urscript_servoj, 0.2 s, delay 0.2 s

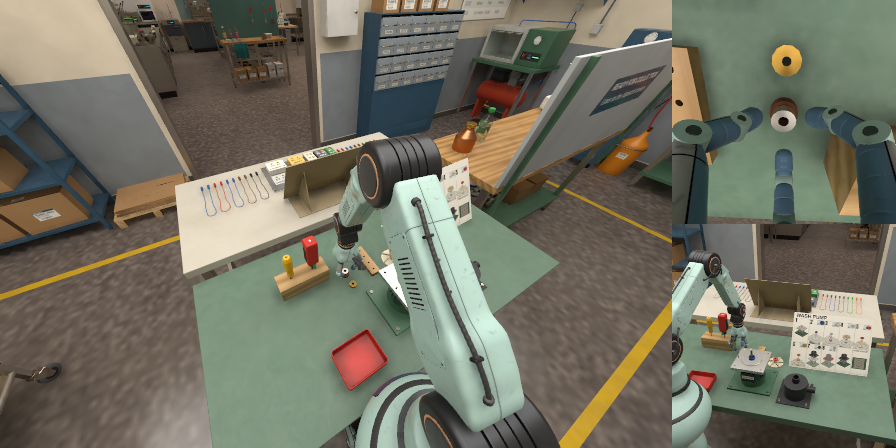R joints 0 46 104 0 26 -75, 491 1 50, 0 0 -100, 25 97 0, 44, tips 0 -30 147, 26 15 147, -26 15 147. Torso joints 316. Base. Camera 45 185 790, 66 -22 -72, -31 -95 0
servoj([-0.0035, 0.7996, 1.8086, -0.0054, 0.4504, -1.3093])
rq_move(176)
set_thumb([0.000, -0.030, 0.147])
set_index([0.026, 0.015, 0.147])
set_middle([-0.026, 0.015, 0.147])
set_torso([0.316])
set_base([0.000, 0.000, 0.0000])

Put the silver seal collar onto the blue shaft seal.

servoj([-0.0031, 0.8291, 1.8001, -0.0050, 0.4285, -1.3096])
